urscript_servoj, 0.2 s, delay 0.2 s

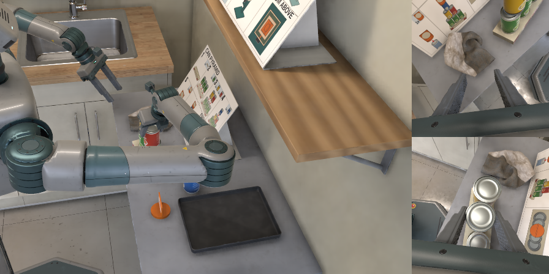R joints 85 24 -96 114 -99 55 3, 510 82 153, 1 50 -87, 100 -3 0, 57. L joints 40 85 -54 137 -115 55 4, 474 353 150, 44 -28 -86, -74 -65 -17, 60. Torso joints 777. Base. Camera 7 -1086 1225, 40 64 -65, 87 -49 6
servoj([1.4803, 0.4178, -1.6679, 1.9869, -1.7272, 0.9583, 0.0510]) # right
rq_move(141) # right
servoj([0.7010, 1.4859, -0.9348, 2.3955, -1.9988, 0.9550, 0.0767]) # left
rq_move(136) # left
set_torso([0.777])
set_base([0.000, 0.000, 0.0000])

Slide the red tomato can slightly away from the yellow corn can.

servoj([1.4990, 0.4690, -1.6646, 1.9963, -1.6680, 0.9517, -0.0255]) # right
rq_move(161) # right
servoj([0.7044, 1.4867, -0.9323, 2.3976, -1.9941, 0.9589, 0.0766]) # left
set_torso([0.776])
